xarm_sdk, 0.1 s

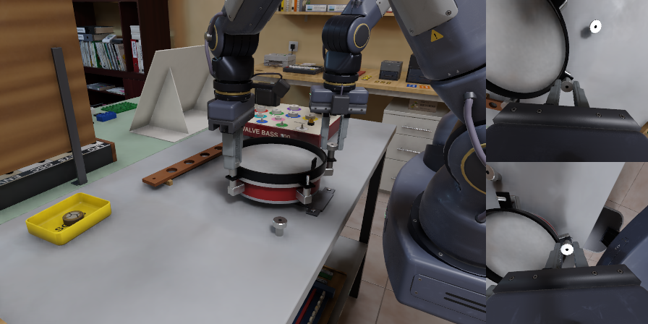R 320 -62 107, 0 -1 -100, -91 -41 0, 23. L 458 128 107, 0 0 -100, -16 99 0, 23. Base. Camera 141 644 369, 45 -79 -40, -87 -50 1
right.set_servo_cartesian([320.0, -61.7, 107.2, 179.9, -0.3, -66.0])
right.set_gripper_position(179)
left.set_servo_cartesian([457.6, 128.4, 107.2, 179.8, 0.0, -170.9])
left.set_gripper_position(179)
base.move(0.0, 0.0, 0.0)

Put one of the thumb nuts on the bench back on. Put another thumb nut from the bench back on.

right.set_servo_cartesian([320.1, -59.8, 106.7, 179.8, -0.3, -96.1])
right.set_gripper_position(114)
left.set_servo_cartesian([457.2, 128.1, 106.7, 180.0, -0.3, -200.7])
left.set_gripper_position(112)
base.move(0.0, 0.1, 0.0)
